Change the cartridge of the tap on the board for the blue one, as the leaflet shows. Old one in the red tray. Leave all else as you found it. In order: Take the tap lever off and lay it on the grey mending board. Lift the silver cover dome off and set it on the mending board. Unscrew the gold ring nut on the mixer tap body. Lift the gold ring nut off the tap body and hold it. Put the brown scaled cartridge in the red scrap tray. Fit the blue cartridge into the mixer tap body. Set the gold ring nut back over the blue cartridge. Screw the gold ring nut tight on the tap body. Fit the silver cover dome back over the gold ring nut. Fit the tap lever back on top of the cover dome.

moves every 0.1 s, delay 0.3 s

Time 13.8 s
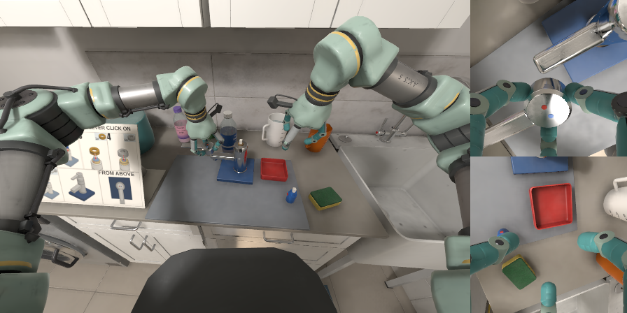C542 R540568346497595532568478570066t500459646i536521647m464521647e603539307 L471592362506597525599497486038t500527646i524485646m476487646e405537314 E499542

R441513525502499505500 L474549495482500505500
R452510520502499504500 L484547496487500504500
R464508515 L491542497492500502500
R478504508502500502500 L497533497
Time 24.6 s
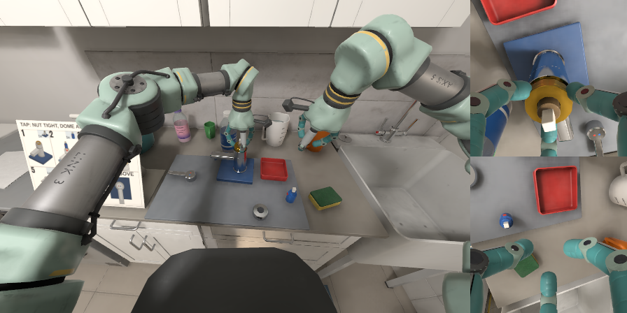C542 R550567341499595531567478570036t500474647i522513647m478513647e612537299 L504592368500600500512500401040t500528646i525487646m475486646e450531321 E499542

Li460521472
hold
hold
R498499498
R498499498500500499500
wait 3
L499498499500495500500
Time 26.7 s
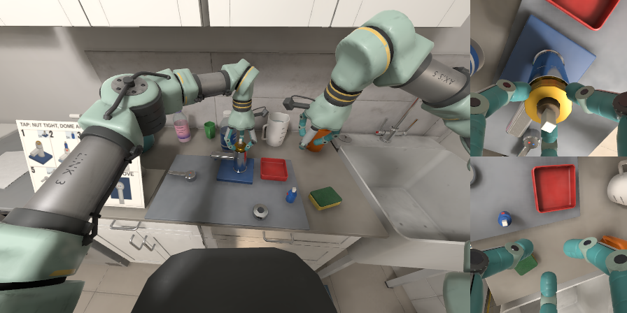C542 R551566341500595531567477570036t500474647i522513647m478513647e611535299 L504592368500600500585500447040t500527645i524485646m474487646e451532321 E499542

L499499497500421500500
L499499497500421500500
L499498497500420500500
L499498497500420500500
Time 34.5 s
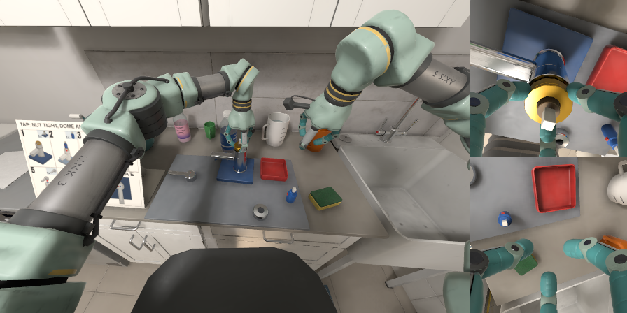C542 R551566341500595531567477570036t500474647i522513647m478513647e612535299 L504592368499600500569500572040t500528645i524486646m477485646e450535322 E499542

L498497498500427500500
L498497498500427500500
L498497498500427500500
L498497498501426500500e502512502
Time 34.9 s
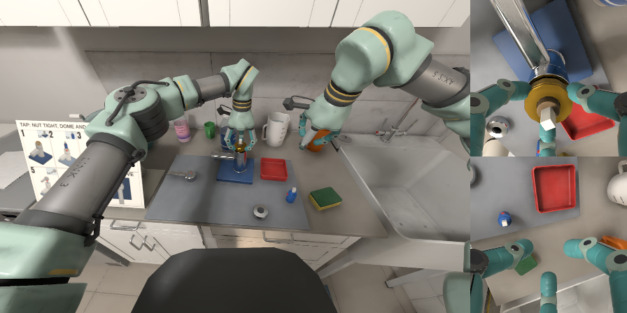C542 R551567341500595531567477570036t500474647i522513647m478513647e611535299 L504592368500600500499500600040t500528645i525486646m477485646e450537322 E499542

L498497497501426500500
L498497497500426500500
L498497497500427500500
L499497497500427500500
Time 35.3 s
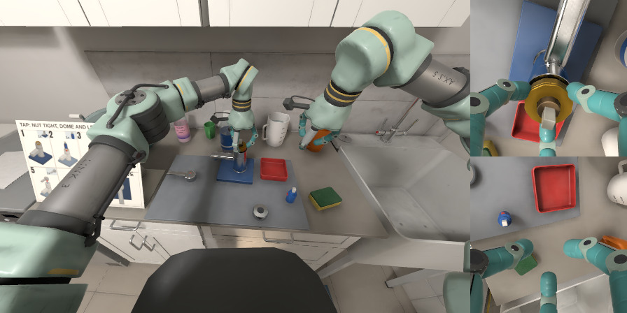C542 R551567341500595531567477570036t500474647i522513647m478513647e611535299 L504592368500600499431500572040t500528645i525486646m477485646e449539322 E499542

L499497497500427500500
L499497497500427500500
L499497497500428500500t500477490i469519481m529517483
L499497497500434500500t500492497i488507496m511506496
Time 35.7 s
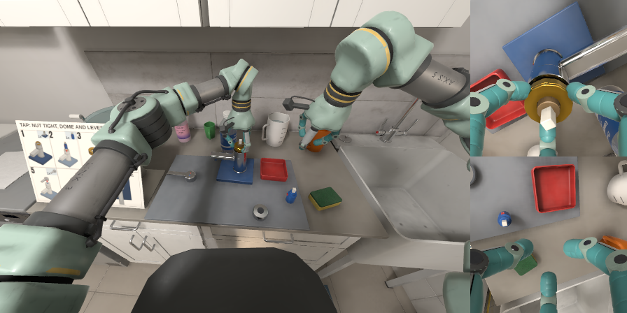C542 R550567341500595531567477570036t500474647i522513647m478513647e611535299 L503592368500600500400500504040t500528645i524486646m477485646e449542323 E499542

L499497497500443500500t500501500i501500500m499500500
L499498497500461500500t500502500i501499500m499499500
Lt500503500i502499500m498499500
L499499498t500503500i502499500m498499500
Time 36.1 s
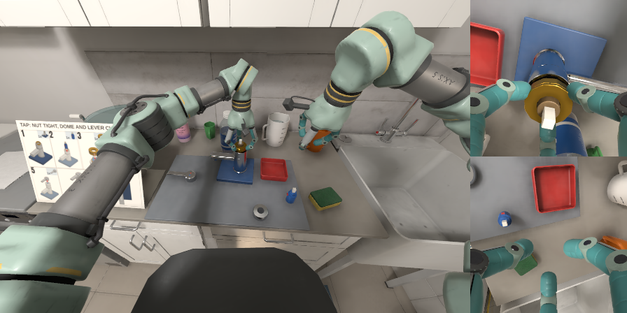C542 R551567341500595531567477570036t500474647i522513647m478513647e611535299 L504592368500600500424500435041t500529645i525486647m476485646e449545323 E499542

Lt500501500
Lm499500499
hold
Li501499500
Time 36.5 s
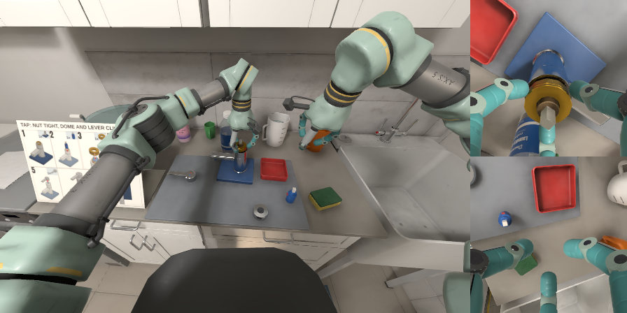C542 R551567341500595531567477570036t500474647i522513647m478513647e612536299 L504592368500600500450500413048t500532646i528484647m473483647e450546323 E499542

Lt500501500i502499499m498500500
Lt500502501
L498499499i501499500m498500501
hold
Lt500501500
hold
L499499498
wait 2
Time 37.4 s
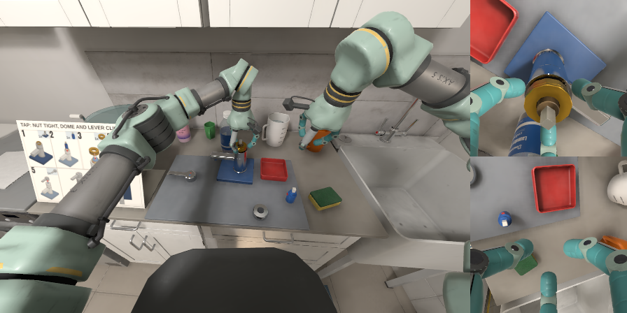C542 R551567341500595531567477570036t500474647i522513647m478513647e612536299 L503592368500600500451500413054t500535646i530482647m470482647e450546323 E499542

L499499499500513500500
L499499499500529500500
L499499499500548500500
L499499498500562500500
L499499498500571500500e503494499
Re498505503 L498498498500575500500
L499498499500577500500
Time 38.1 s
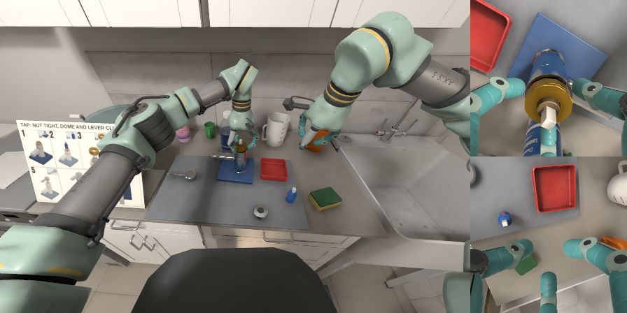C542 R551567341500595531567477570036t500474647i522513647m478513647e612536299 L504592368500600500433500426054t500535646i530482647m470482647e450545323 E499542

L499499499500577500500
L499499499500577499500
L499498498500577499500
L498498498500577499500
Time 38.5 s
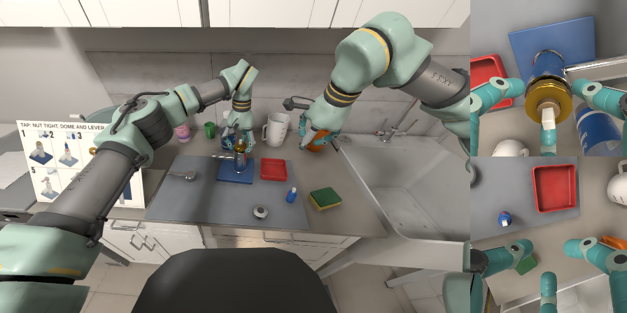C542 R551567341500595531567477570036t500474647i522513647m478513647e611536300 L503592368500600500400500492054t500535646i530482647m470482647e450543323 E499542

L498498498500578500500
L499498498500578500500
L499499498500578500500
L499499498500577500500
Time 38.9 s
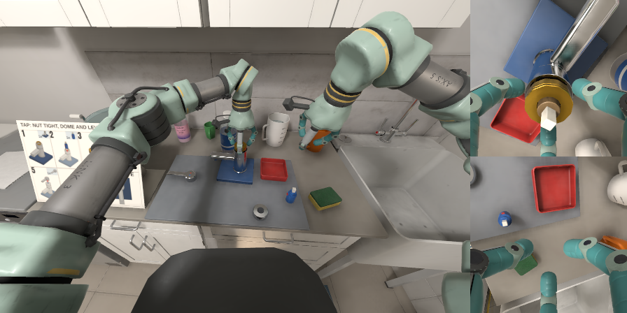C542 R551567341500595531567477570036t500474647i522513647m478513647e611537300 L504592368500600500425500566054t500535646i530482647m470483647e449539323 E499542

L499498498500577499500
L499498498500577499500
L499499498500577499500e503499499
L499499499500577500500
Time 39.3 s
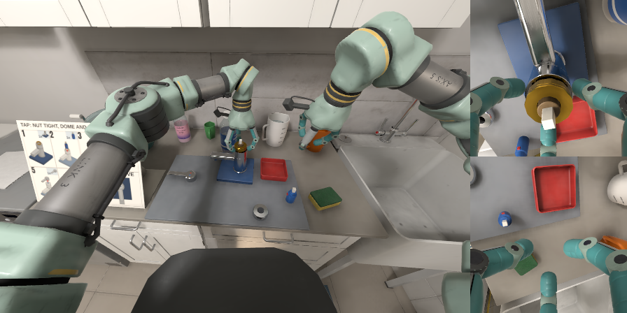C542 R551567341500595531567477570036t500474647i522513647m478513647e611537300 L504592368499600499496501600054t500535646i530482647m470483647e450536322 E499542

L499499499500577500500
L498498499501577500500
L498498498500577499500
L498499498500578499500
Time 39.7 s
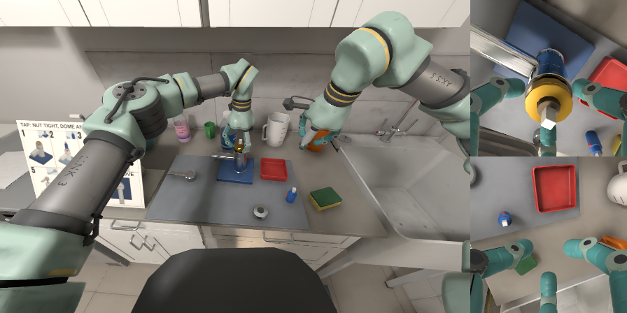C542 R551567341500595531567477570036t500474647i522513647m478513647e611536300 L504592368500600499569501572054t500535646i530482647m470483647e450535322 E499542

L498499498500576499500t500496500i496502500m504502500
L499499499500569500500t500495500i495503500m504503500
L499498498500558500500t500495500i495503500m504503500
L499498498500540500500t500495500i495503500m504503500
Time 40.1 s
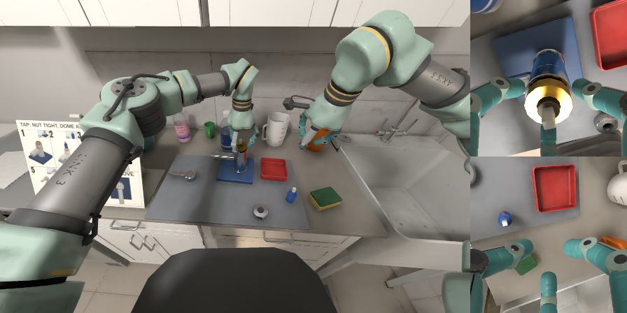C542 R551566341500595531567477570036t500474647i522513647m478513647e611536300 L504592368500600500600500500054t500535646i530482647m470483647e450533321 E499542

Lt500499500i499501500m501500500
Lt500488496i484510493m516508493
Lt500476489i470519482m530516483
Lt500468483i461524471m539521473
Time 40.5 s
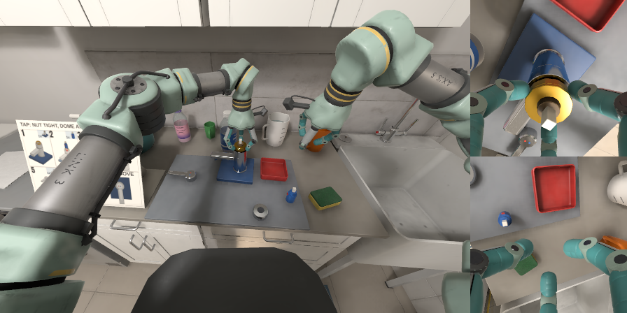C542 R551566341500595531567477570036t500474647i522513647m478513647e611536300 L504592368500600500579500439045t500530647i526484647m473485647e451531321 E499542

hold
Lm537520474
L499498499
L499498499500492500500
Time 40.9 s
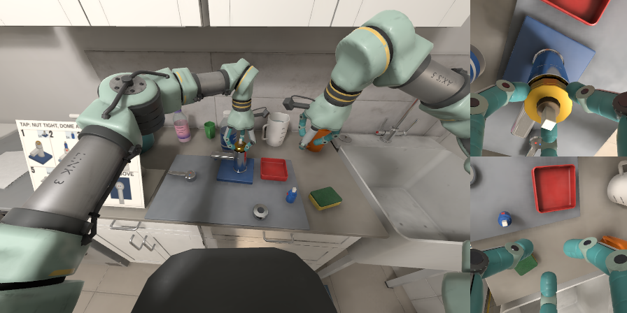C542 R551566341500595531567477570036t500474647i522513647m478513647e611536300 L504592368500600500574500433040t500528646i524485646m476487646e450531321 E499542

L499498499500479500500
L499498499500461500500
L499498499501445500500
L499498499501433500500i463525473e502508502
L499498499500427500500
L498498499500423500500
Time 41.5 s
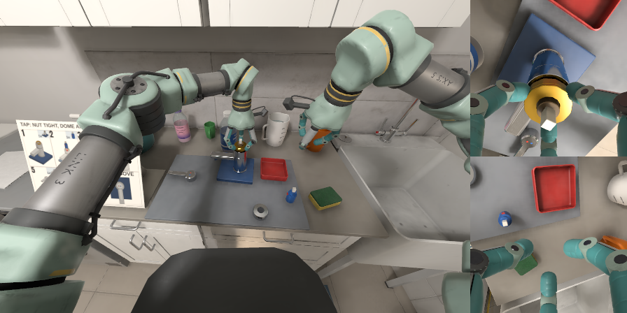C542 R551566341500595531567477570036t500474647i522513647m478513647e611536300 L504592368500600500584500445040t500528646i524485646m476486646e451531321 E499542

L498498499500423500500
L498498499500422500500
L498498499500422500500
L498498499500422500500
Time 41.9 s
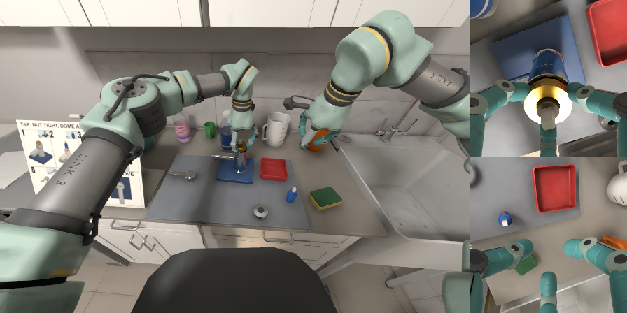C542 R551566341500595531567477570036t500474647i522513647m478513647e611536300 L504592368500600500599500513040t500528646i524485646m476486646e450533322 E499542

L498498498500422500500e502509502
L498498498500423500500
L498498498500423500500
L498498498500423500500
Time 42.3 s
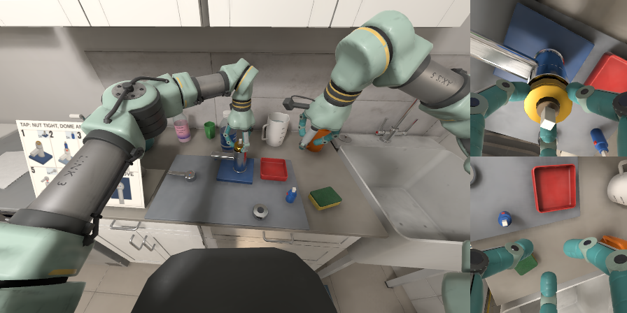C542 R551566341500595531567477570036t500474647i522513647m478513647e611536300 L504592368500600500559500581040t500528646i524485646m476486646e450535322 E499542

L498498498500422500500
L498498498500422500500
L498498498500422500500e504513502
L498498498500423500500
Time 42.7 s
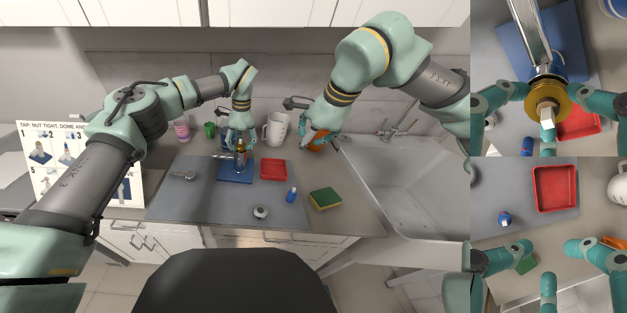C542 R550567341500595531567477570036t500474647i522513647m478513647e611536300 L504592368500600500483500599040t500528646i524485646m476486646e449537322 E499542

L498498498500423500500
L499498497500423500500
L499498497500422500500
L499498497500422500500
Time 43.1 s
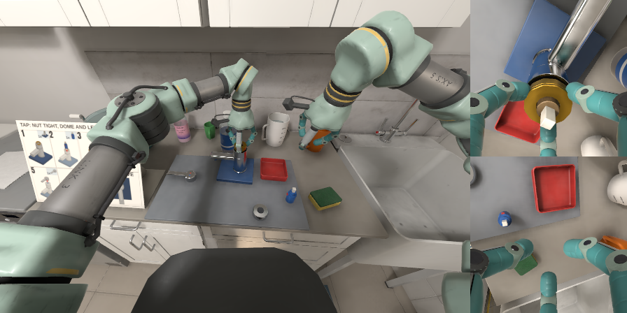C542 R550567341500595531567477570036t500474647i522513647m478513647e611536300 L503592368500600500417500555040t500528646i524485646m476486646e449540323 E499542

L499498497500422500500
L499498498500427500500t500484493i479514489m521511490
L499498498500436500500t500501500i499500500m501500500
L499498498500451500500t500501500i501499500m499499500
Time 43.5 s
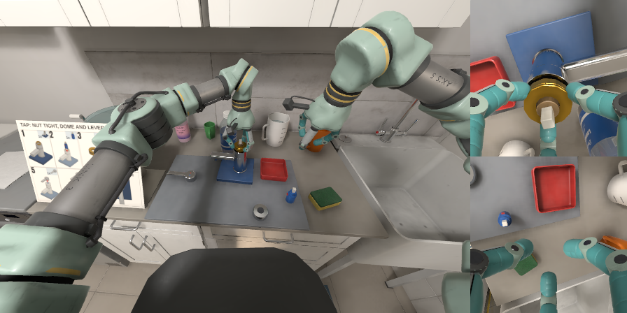C542 R551567341500595531567477570036t500474647i522513647m478513647e611536300 L503592368500600500402500478040t500528646i525485646m477486646e449543323 E499542

L499499498500470500500t500502500i502499500m498499500
L499499498t500503500i502498500m497499500
Li502498500
hold
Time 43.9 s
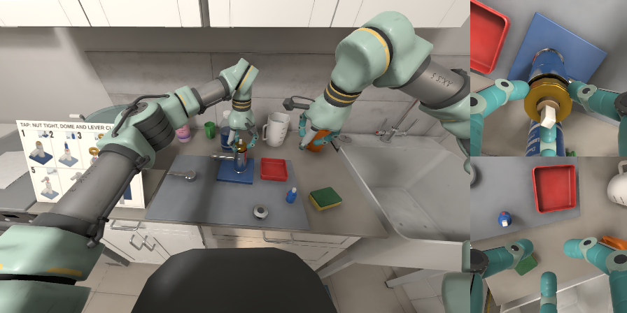C542 R551567341500595531567477570036t500474647i522513647m478513647e611536300 L503592368500600500440500420044t500530646i526484647m475485646e450545323 E499542

Lt500501500i502499500m498499500
Lt500501500m498499500
L499499498500507499500t500501500i501500500m498499500
L499499498500521499500t500501500
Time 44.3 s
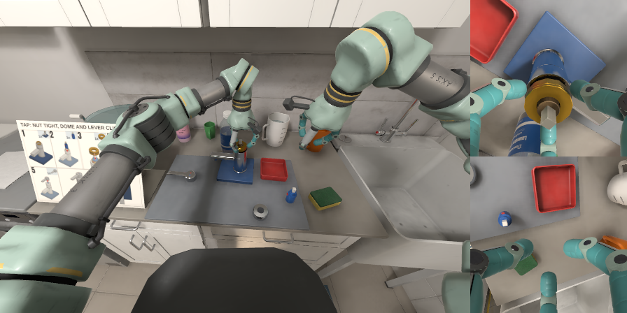C542 R551567341500595531567477570036t500474647i522513647m478513647e611537300 L504592368500600500451500413050t500533646i529482647m472484646e450546323 E499542

L499499498500538499500
L498498499500554500500
L498498499500565500500
L499498499500571500500
L499498498500573500500
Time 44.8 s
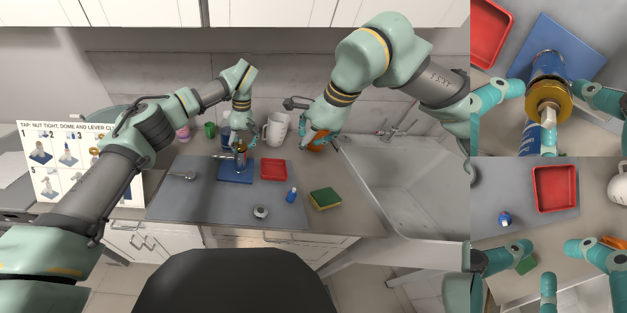C542 R551567341500595531567477570036t500474647i522513647m478513647e611537300 L504592368500600500438500422053t500534646i530482647m470483646e450545323 E499542

L499499498500574500500
L499498498500574499500e503495499
L499499498500575499500
L499499498500575499500
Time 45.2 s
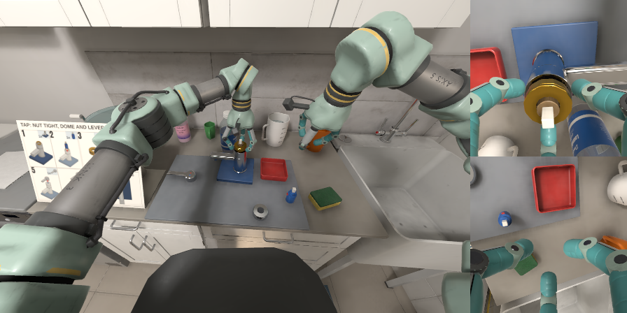C542 R551567341500595531567477570036t500474647i522513647m478513647e611537300 L503592368500600500402500480053t500534646i530482647m470483646e450542323 E499542

L499499498500575500500
L499498499501575500500
L499498499501574500500
L499498499500574500500
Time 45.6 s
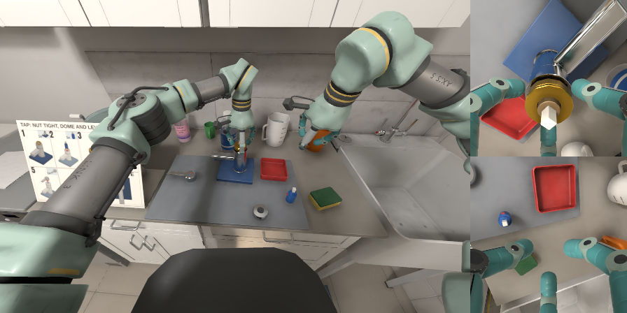C542 R551567341500595531567477570036t500474647i522513647m478513647e611536300 L504592368500600499416501554053t500534646i530482647m470483646e449540323 E499542

L498498498500574500500
L498498498500575500500
L498499498500575499500
L498499498500575499500
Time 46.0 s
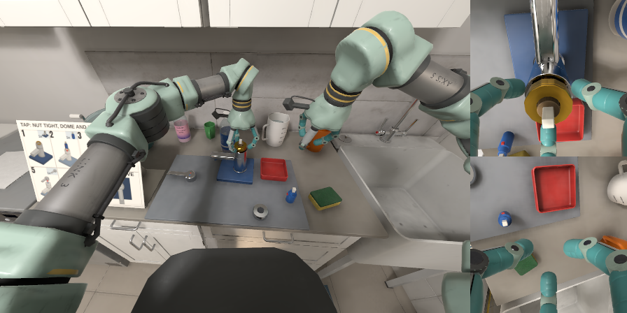C542 R551567341500595531567477570036t500474647i522513647m478513647e611536300 L504592368500600500478500598053t500534646i530482647m470483646e450537322 E499542

L499499498500574500500
L499499498500574500500
L499499498500574500500e505500500
L499498499500571500500t500496500i496503500m504502500
